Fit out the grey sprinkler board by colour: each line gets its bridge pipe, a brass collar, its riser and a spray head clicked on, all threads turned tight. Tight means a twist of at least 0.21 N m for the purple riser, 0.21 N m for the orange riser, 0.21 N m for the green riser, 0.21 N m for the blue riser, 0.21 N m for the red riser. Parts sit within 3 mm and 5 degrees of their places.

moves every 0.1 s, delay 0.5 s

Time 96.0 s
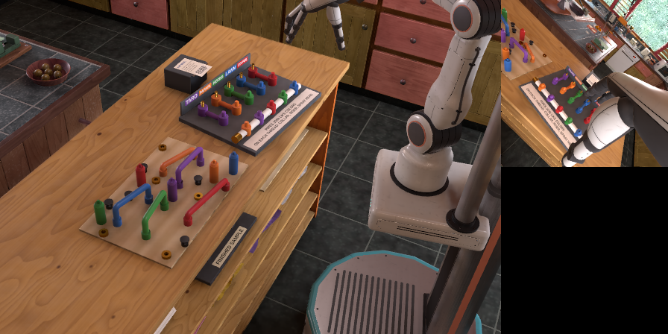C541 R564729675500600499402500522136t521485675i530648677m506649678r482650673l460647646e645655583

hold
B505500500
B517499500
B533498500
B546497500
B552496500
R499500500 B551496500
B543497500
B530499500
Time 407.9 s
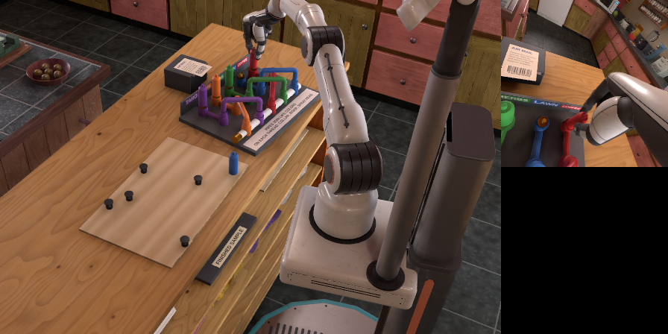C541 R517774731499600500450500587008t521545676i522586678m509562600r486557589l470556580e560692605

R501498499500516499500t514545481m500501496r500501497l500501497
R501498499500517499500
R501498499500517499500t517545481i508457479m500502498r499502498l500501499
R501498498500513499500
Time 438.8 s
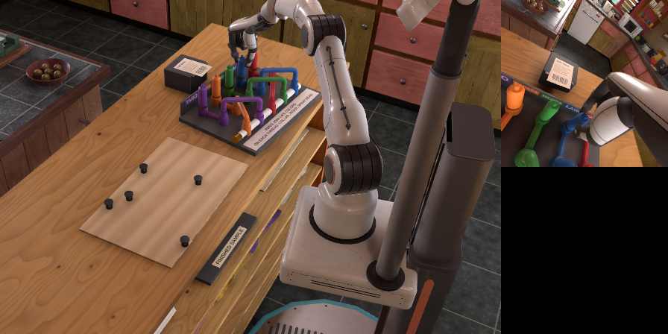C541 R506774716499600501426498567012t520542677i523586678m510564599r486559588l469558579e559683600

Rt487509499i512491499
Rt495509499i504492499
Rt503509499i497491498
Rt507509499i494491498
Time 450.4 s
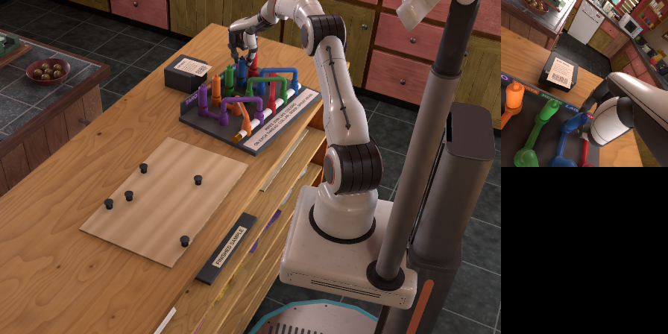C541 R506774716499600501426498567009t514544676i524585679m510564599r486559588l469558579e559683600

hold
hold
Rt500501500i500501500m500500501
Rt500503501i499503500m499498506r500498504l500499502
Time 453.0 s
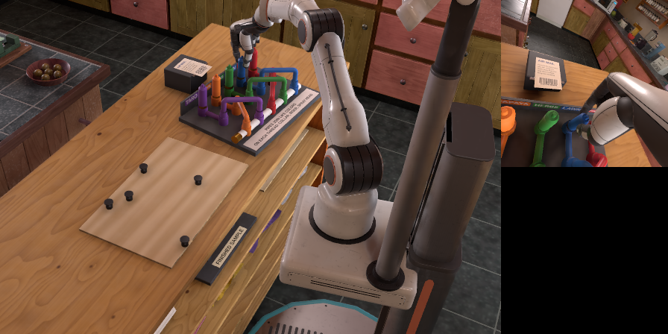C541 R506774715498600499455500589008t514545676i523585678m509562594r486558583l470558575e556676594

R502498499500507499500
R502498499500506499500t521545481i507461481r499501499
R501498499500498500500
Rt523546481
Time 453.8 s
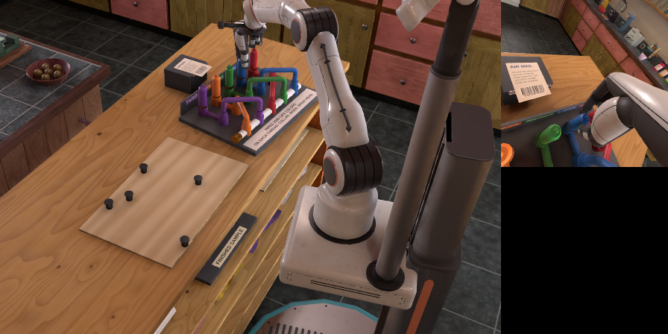C541 R506774715498600500484500599009t511545676i523584678m509564589r486560580l469560572e552675592

Rt499500500i500499500
R501497498t500499500i500501500
Rt500499500i499502500
R501491498t501499500
R501481498t501498500i500501500
R499471490t504493500i499508499m500497504r500500504l501498505
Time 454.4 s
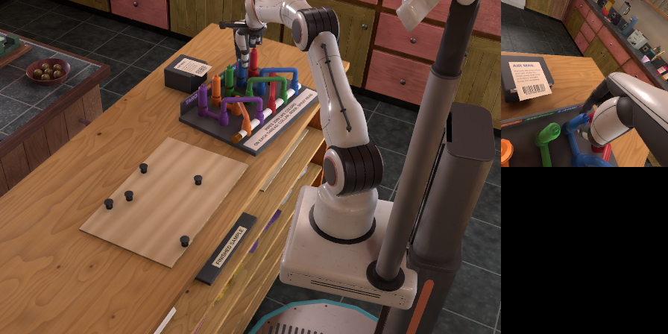C541 R506774715498600500480500598010t512544676i524585678m509564589r485561579l469560572e553675593

R498468475t506495500m500499505r500498505l500498504
R496472461t506497500i498506500m500499511r500497510l501497508
R495482452t505500501m500499510l500500505
R494493448m499499509r500500505l500501504
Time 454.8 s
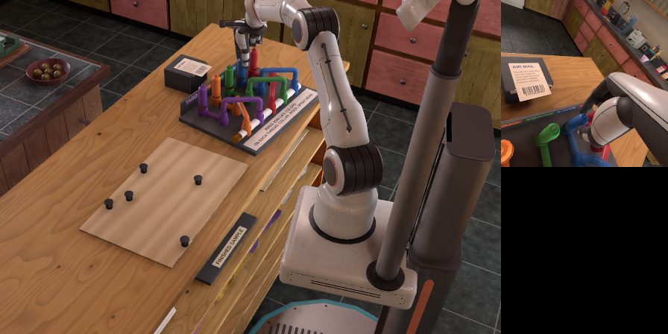C541 R506772715498600500481500598013t512542676i523588678m509564589r485561579l469560572e553675592

R495500447i500499500r500500503l501500502
R494504446498499499500t501501500m500501503r500500503l501500502
R494505446m500501502
R494506446r500499502l500499502
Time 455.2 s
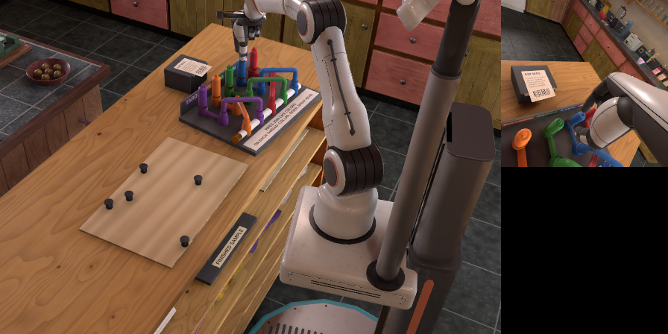C541 R503759700498600501481499598021t519537676i522596678m509562600r485558589l469557580e555661579

R494506446
R494507445l501499501
R494507446l501499501
R494507446498499499500
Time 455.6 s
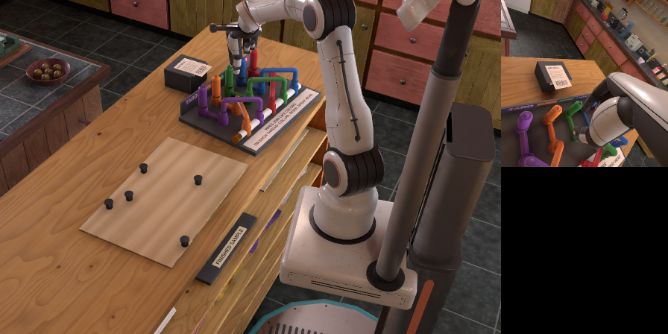C541 R500760678498600501480499598021t521537677i522596678m509562605r485558593l469557582e557651564

R494507446
R494507445
R494507445
R494508445
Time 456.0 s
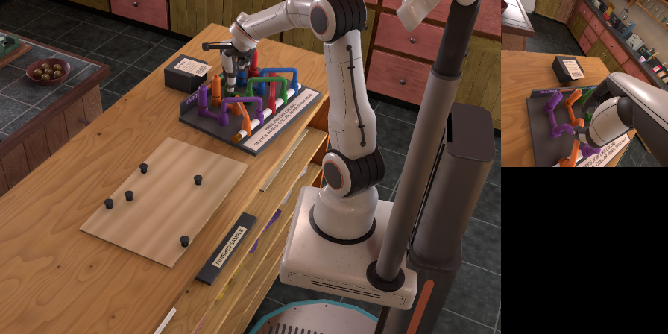C541 R497763655498600501480499598020t521538677i522596678m509562605r486557594l469556584e560645551

R494508446
R494508446
R494507446497499499500
R493507445
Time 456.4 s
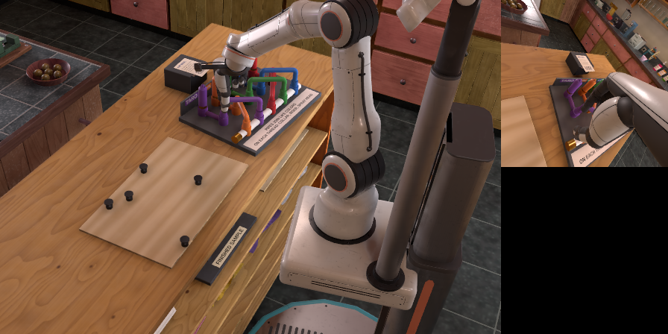C541 R493765632499600500480499598020t521538677i522596678m509562605r486557594l470555584e564641539

R493507446
R494508447
R494508447
R494507447
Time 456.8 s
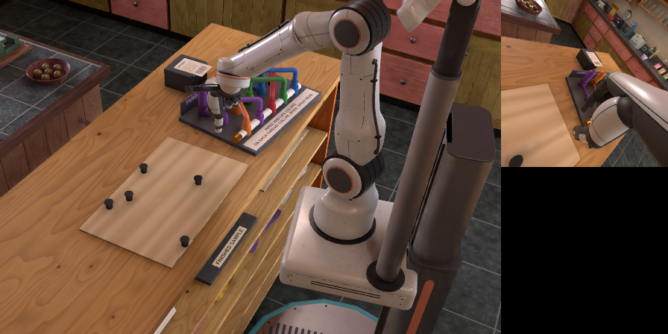C541 R490768609499600500480500598020t521538677i522596678m509562605r486557594l470555584e569640531

R494507446
R494508446
R494508446497499499500
R494508447
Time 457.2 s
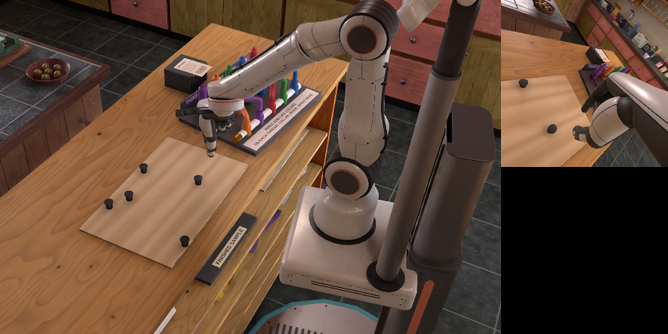C541 R486771586500600500479500598020t521538677i522596678m509562605r486557594l470555584e572639527

R494507447
R494508447
R494510447
R494515450
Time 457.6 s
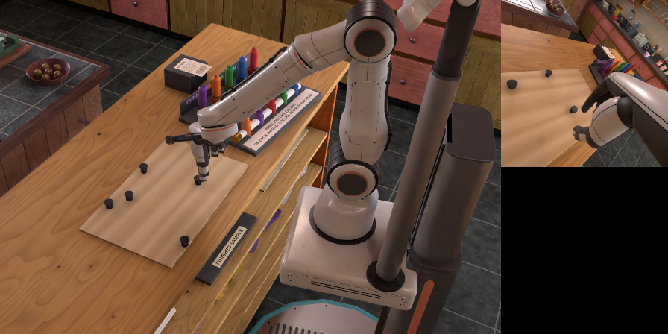C541 R483773566500600500479500598020t521538677i522596678m509562605r486557594l470555584e572639526

R495519452497499499500
R497521463
R498521478
R499516491
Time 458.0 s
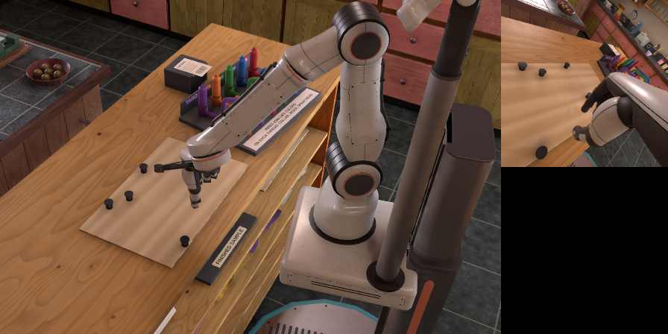C541 R480777540500600499479501598020t521538677i522596678m509562605r486557594l470555584e564640523

hold
hold
hold
hold
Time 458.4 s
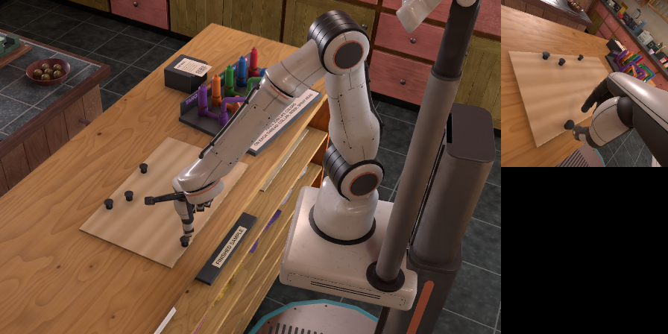C541 R477786525501600498478502598020t521538677i522596678m509562605r486557594l470555584e553643517

R500509502
R499518503499501499500
R499520502
R500516501
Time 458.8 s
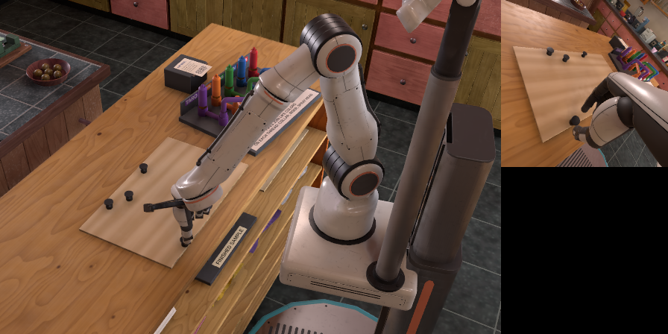C541 R477787524501600497478503598020t521538677i522596678m509562605r486557594l470555584e552643517

R501509500
hold
hold
R501500501
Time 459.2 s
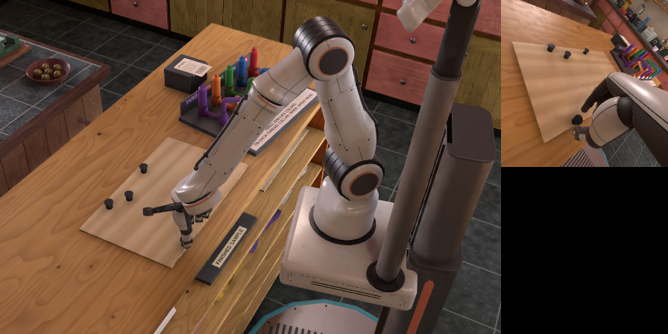C541 R477793524502600496479504598020t521538677i522596678m509562605r486557594l470555584e546645515

R501500501t501503500i500498500
Rt501506500i500496500
Ri500496500
Rt500505500i500495500
Rt500504500i500495500
